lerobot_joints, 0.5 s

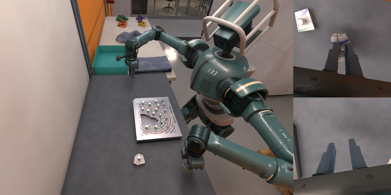R joints 104 61 -100 107 -83 90 -149, 442 -289 125, 1 1 -100, 25 -97 -1, 26. L joints 93 82 -94 127 -86 96 31, 312 341 81, -13 3 -99, 26 97 0, 13. Torso joints 375. Base. Camera 598 539 693, -23 -70 -68, -96 26 6
{"right_j1.pos": 104.4, "right_j2.pos": 60.8, "right_j3.pos": -100.0, "right_j4.pos": 106.5, "right_j5.pos": -82.6, "right_j6.pos": 89.6, "right_j7.pos": -149.2, "right_grip.pos": 23, "left_j1.pos": 93.0, "left_j2.pos": 81.8, "left_j3.pos": -93.8, "left_j4.pos": 127.0, "left_j5.pos": -86.0, "left_j6.pos": 95.8, "left_j7.pos": 30.5, "left_grip.pos": 12, "t1.pos": 374.6, "forward.pos": 0.0, "left.pos": 0.0, "turn_left.pos": 0.0}

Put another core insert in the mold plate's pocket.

{"right_j1.pos": 104.4, "right_j2.pos": 60.9, "right_j3.pos": -100.0, "right_j4.pos": 106.5, "right_j5.pos": -82.6, "right_j6.pos": 89.6, "right_j7.pos": -149.2, "right_grip.pos": 23, "left_j1.pos": 98.0, "left_j2.pos": 59.2, "left_j3.pos": -93.6, "left_j4.pos": 123.4, "left_j5.pos": -80.2, "left_j6.pos": 96.8, "left_j7.pos": 36.4, "left_grip.pos": 0, "t1.pos": 374.6, "forward.pos": 0.0, "left.pos": 0.0, "turn_left.pos": 0.0}
